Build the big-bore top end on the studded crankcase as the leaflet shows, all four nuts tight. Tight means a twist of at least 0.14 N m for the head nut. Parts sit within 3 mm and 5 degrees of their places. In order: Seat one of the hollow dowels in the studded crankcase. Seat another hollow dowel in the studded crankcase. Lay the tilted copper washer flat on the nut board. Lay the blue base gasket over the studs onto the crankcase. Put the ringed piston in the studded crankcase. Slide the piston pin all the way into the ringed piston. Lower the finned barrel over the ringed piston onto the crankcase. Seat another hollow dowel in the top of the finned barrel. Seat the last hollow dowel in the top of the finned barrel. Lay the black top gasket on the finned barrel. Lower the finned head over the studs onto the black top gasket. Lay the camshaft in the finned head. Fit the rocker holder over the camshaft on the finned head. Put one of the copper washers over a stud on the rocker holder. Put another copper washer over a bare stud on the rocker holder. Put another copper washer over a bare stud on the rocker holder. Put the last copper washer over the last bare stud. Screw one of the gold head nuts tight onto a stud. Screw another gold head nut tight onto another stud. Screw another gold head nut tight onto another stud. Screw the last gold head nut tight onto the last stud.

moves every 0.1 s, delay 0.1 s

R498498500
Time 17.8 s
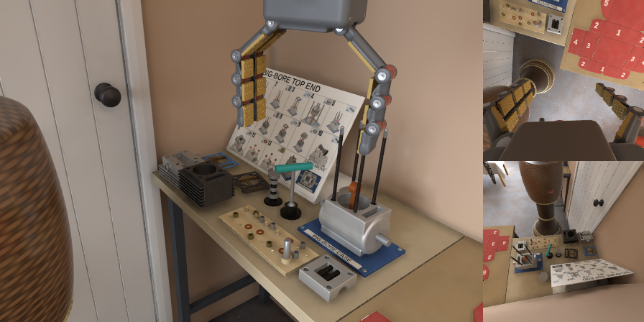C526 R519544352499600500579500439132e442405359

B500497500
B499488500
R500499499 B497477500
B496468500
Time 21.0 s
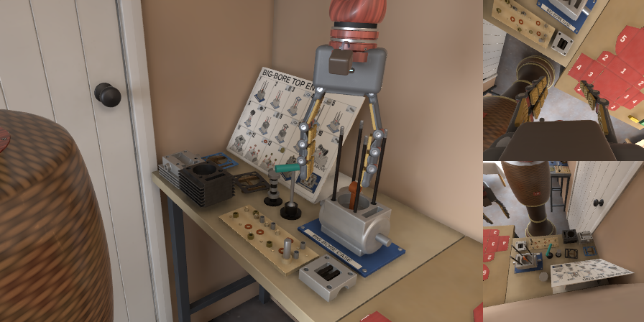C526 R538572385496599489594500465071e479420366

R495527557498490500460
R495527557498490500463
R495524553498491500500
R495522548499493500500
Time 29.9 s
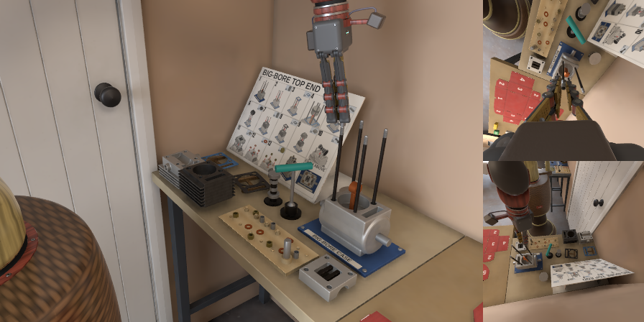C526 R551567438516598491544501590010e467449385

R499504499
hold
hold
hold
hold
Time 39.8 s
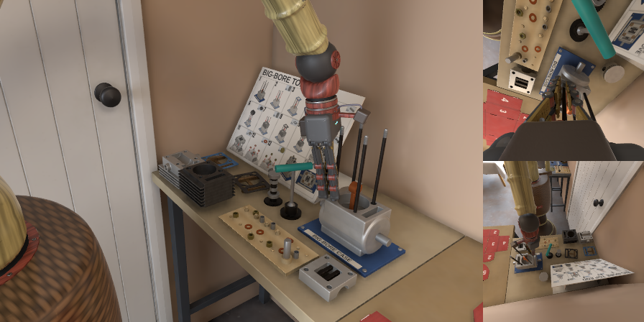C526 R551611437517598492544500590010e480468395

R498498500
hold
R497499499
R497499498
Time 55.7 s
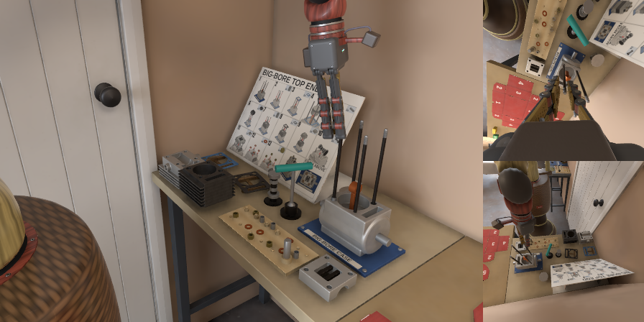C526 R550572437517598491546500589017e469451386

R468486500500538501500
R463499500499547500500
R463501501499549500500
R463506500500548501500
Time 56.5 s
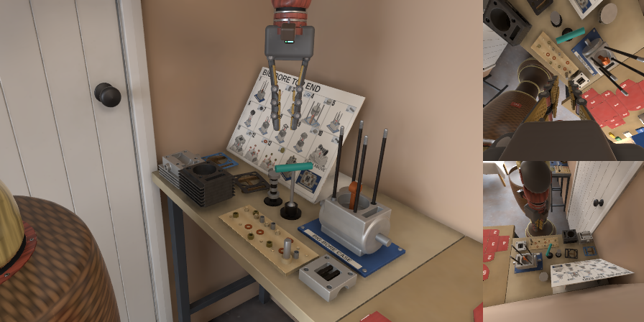C526 R523572438497598481598500480020e462447388

R495534499501548501500
R498534499501548500500
R499534499500547500500
R499534499500547500500
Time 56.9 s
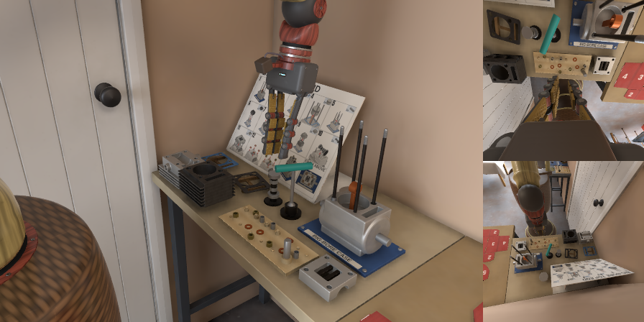C526 R521590438484598490553500415020e470456391

R499535500501548500500
R499534500501548500500
R499534500501547500500
R499534499500547499500
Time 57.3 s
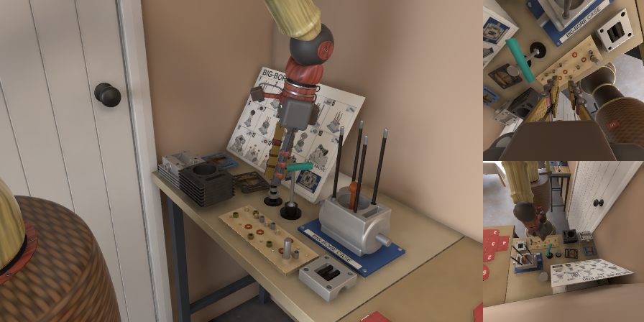C526 R521604438480598501492500400020e475461391

R500534500500547499500
R500533500501547500500
R500532500501544500500
R499529499500529499500
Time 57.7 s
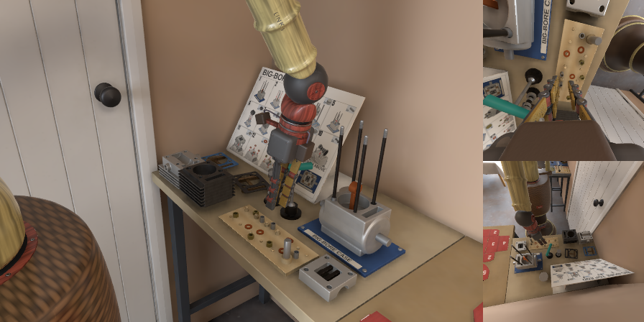C526 R521620438486598513429499430020e479467391

R499523499500514499500
R499512500
hold
R499498500
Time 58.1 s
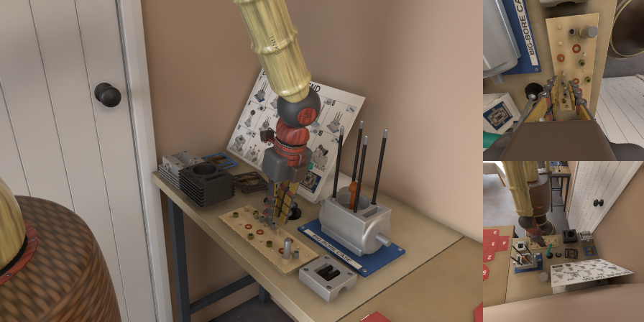C526 R522628438489598516416499445020e482472392

hold
hold
hold
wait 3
R501503499500501500500
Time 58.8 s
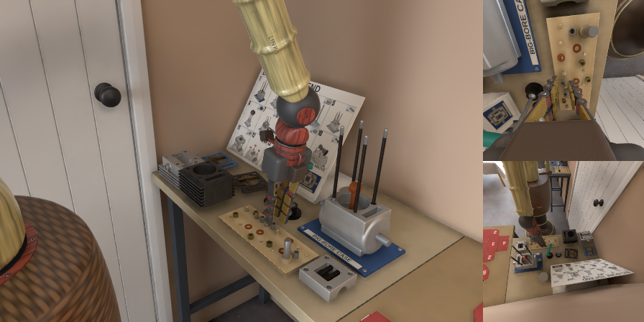C526 R521628439489598516416500445020e482472392

R502508499
R501510499
R500508500
R498504499
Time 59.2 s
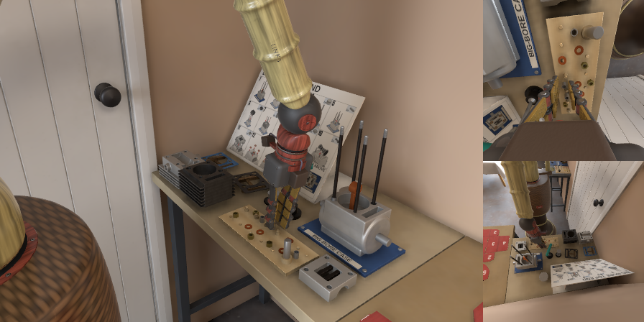C526 R522632438489598516416499446020e484476393

hold
hold
R499499499501500499480
hold
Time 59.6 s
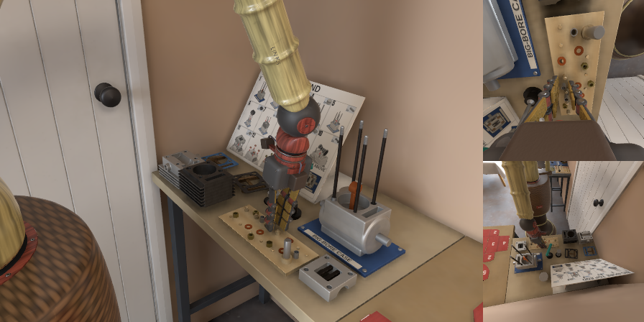C526 R522633438490598516416500446020e484476393

R499498500500500500500
R499498500
hold
hold
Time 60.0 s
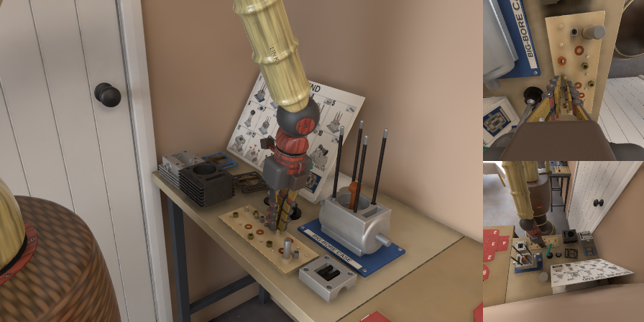C526 R522633439490598516416500446011e484476393

hold
hold
hold
hold
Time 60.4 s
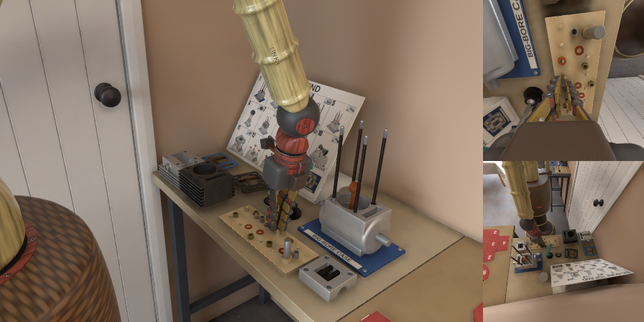C526 R522633438490598516416500446010e484476393

R499487499
R499474499
R500459500500495500500
R499449499500490500500
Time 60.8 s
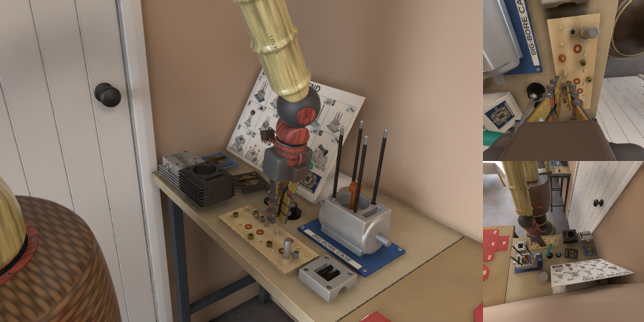C526 R522626438490598516416501445010e482472392

R500440500500487500500
R499436500499486501500
R499434500499485501500
R500435499499485501500
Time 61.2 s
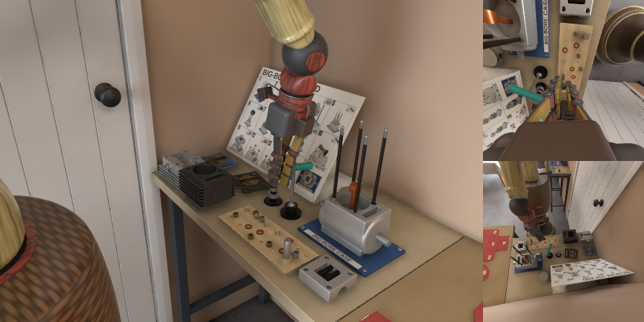C526 R522600438487598514428501430010e474458386

R503435499499485500500
R509437498500485500500
R523443497500485501500
R539453495499485501500
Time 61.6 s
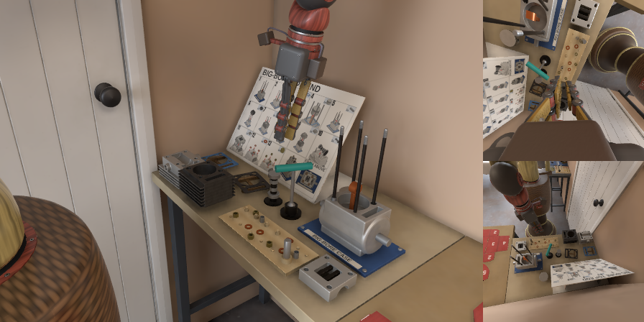C526 R525574438485598511446501416010e465446379

R552470495499485501500
R560485493500485500500
R563494492500485500500
R563497492500485499500
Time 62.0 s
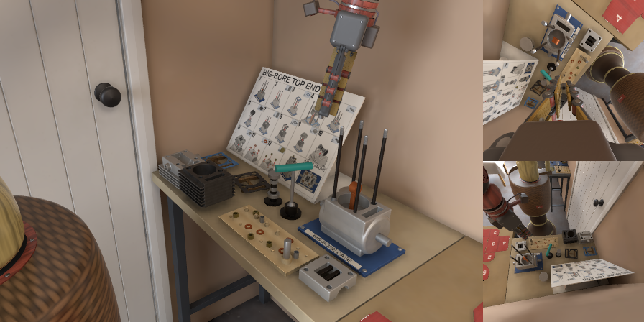C526 R548563436481598507466500406010e476451380

R558499493500486499500
R551500493500488499500
R537504495500491498500
R523507497501494498500
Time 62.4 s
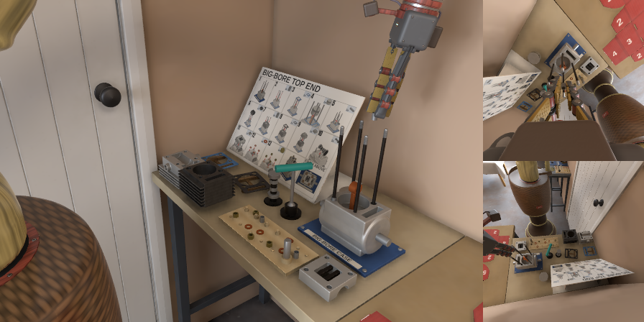C526 R574563433480598502486500401010e496469384

R509504499
R501500499
hold
hold
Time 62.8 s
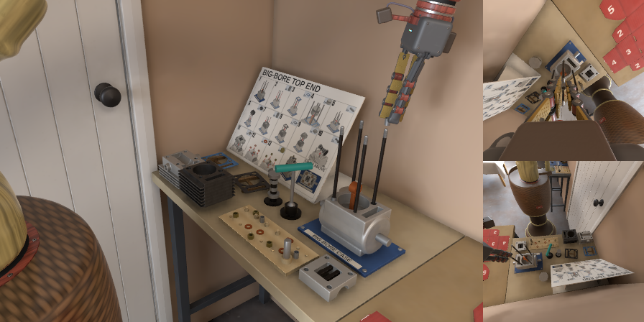C526 R576565432481598503488500401010e497471384

R500501500
R500503501499499501500
R499506501
R497507500500500500500
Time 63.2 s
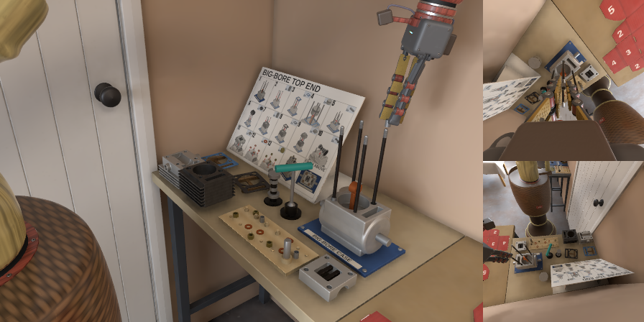C526 R577566433480598502489500401010e498473384

R497504499
hold
hold
hold
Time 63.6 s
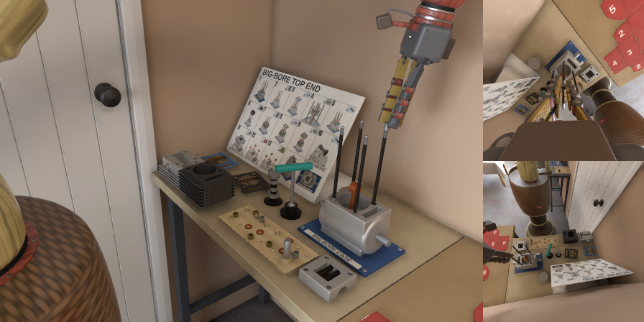C526 R577568432481598502489500401010e499474384

hold
hold
R497496499
hold
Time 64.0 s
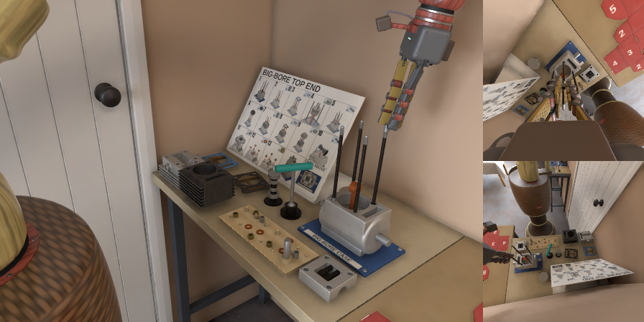C526 R577568433481598502489500401010e499474385

hold
hold
R498510500
R498523500
